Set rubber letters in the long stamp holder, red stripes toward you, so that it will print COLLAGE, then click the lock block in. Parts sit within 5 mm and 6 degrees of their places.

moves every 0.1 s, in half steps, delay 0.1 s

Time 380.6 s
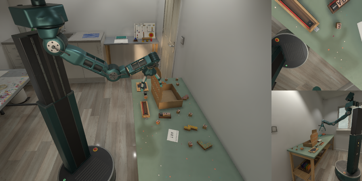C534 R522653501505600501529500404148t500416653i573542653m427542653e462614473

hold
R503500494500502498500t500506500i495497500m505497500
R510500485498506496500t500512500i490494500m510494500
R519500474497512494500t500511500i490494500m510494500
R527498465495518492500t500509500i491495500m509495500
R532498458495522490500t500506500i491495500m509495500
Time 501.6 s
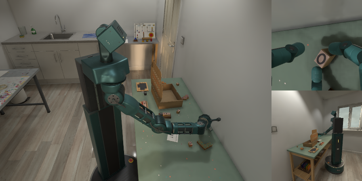C534 R628723466542577549457564437043t500470652i526515652m474515652e531681428

hold
Ri495497501m505497501
hold
hold
Ri495497501m505497501
Ri495497501m505497501
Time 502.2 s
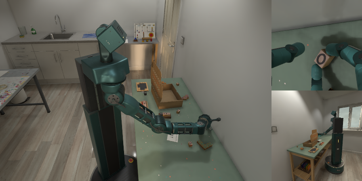C534 R628723466542577549457564437037t500470652i522512653m479512653e531681428

Ri495497500m506497500
Ri494497499m506496499
Ri493496499m508495498
hold
Rm507496498
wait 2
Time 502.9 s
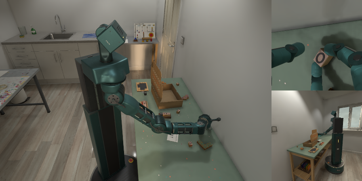C534 R628722466542576549457564437033t500470652i519511656m481511656e531681428

R500496500
R500490500500498500500
R496478500502498498500
R488466499503498494500
R464456500507496487500
R440450502510494481500
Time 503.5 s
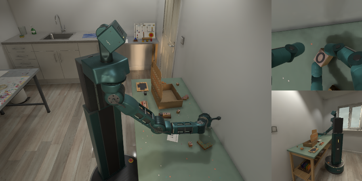C534 R627719467543575550459566437033t500470652i520511656m481511656e529682428

R418452509511492475500
R405458514511492473500
R399464519511490473500
R396468523511490473500
R396474525509490475500
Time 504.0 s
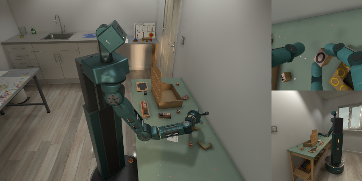C534 R607707469554561559478577441033t500470652i520511656m481511656e507698427

R396478529510492477500
R399480531508492477500
R397484533504490479500
R397488535502490484500
R399492539501490486500
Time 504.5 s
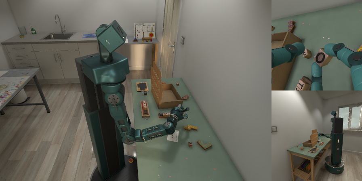C534 R581700477560545566499583445033t500470652i520511656m481511656e482707429

R402494540497490490500
R402496544493488493500
R402500546492486497500
R404504548490486501500
R407506552486484505500
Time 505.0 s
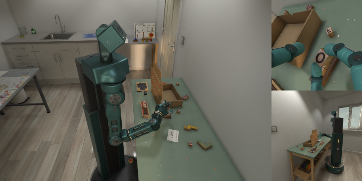C534 R555699488558542570511581442033t500470652i520511656m481511656e461707428

R409510556485484508500
R413514557481482512500
R416516559480480516500
R420520561480478520500
R426526562480478520500
